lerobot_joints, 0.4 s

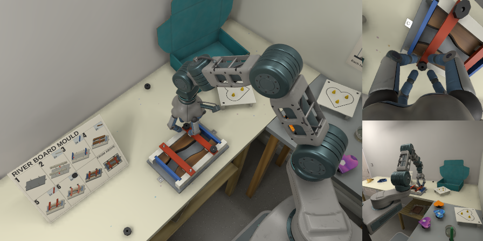R joints 38 -54 34 98 0 48 -63, 588 14 68, 0 0 -100, 18 98 0, 41, tips 0 -30 157, 30 0 158, 0 30 157, -30 0 157. Torso joints 524. Base. Camera 111 435 1049, 43 -35 -83, -65 -76 -1
{"j1.pos": 38.1, "j2.pos": -54.3, "j3.pos": 33.6, "j4.pos": 98.3, "j5.pos": -0.2, "j6.pos": 47.9, "j7.pos": -63.1, "grip.pos": 26, "thumb_x.pos": 0.0, "thumb_y.pos": -30.0, "thumb_z.pos": 156.9, "index_x.pos": 30.5, "index_y.pos": 0.0, "index_z.pos": 157.7, "middle_x.pos": 0.0, "middle_y.pos": 30.0, "middle_z.pos": 157.0, "ring_x.pos": -29.7, "ring_y.pos": 0.0, "ring_z.pos": 157.0, "t1.pos": 523.9, "forward.pos": 0.0, "left.pos": 0.0, "turn_left.pos": 0.0}

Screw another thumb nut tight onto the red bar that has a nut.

{"j1.pos": 41.7, "j2.pos": -58.8, "j3.pos": 35.3, "j4.pos": 95.1, "j5.pos": -0.3, "j6.pos": 49.6, "j7.pos": -111.3, "grip.pos": 26, "thumb_x.pos": 0.0, "thumb_y.pos": -30.2, "thumb_z.pos": 157.0, "index_x.pos": 30.3, "index_y.pos": 0.0, "index_z.pos": 157.7, "middle_x.pos": 0.0, "middle_y.pos": 30.4, "middle_z.pos": 157.1, "ring_x.pos": -29.8, "ring_y.pos": 0.0, "ring_z.pos": 156.2, "t1.pos": 522.5, "forward.pos": -0.1, "left.pos": 0.0, "turn_left.pos": 0.0}
